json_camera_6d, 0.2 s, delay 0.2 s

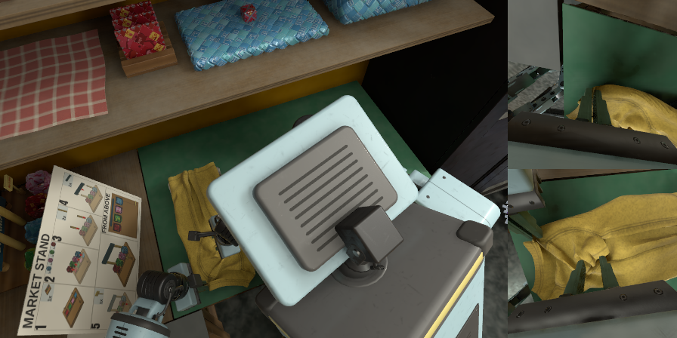R -107 214 930, -28 37 88, -35 -90 27, 26. L -149 342 920, 36 32 87, -36 -82 45, 4. Base. Camera 980, -4 -52 -86
{"right": {"position": [-0.107, 0.214, 0.930], "rotation": [-0.893, 0.237, -0.384, -0.352, -0.897, 0.266], "gripper": 0.026}, "left": {"position": [-0.149, 0.342, 0.920], "rotation": [-0.860, 0.476, 0.185, -0.358, -0.820, 0.448], "gripper": 0.004}, "base": [0.000, 0.000, 0.000]}

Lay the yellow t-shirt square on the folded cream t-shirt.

{"right": {"position": [-0.067, 0.233, 0.910], "rotation": [-0.912, 0.244, -0.331, -0.355, -0.872, 0.336], "gripper": 0.048}, "left": {"position": [-0.149, 0.341, 0.920], "rotation": [-0.865, 0.472, 0.170, -0.357, -0.818, 0.452], "gripper": 0.005}, "base": [0.000, 0.000, 0.000]}
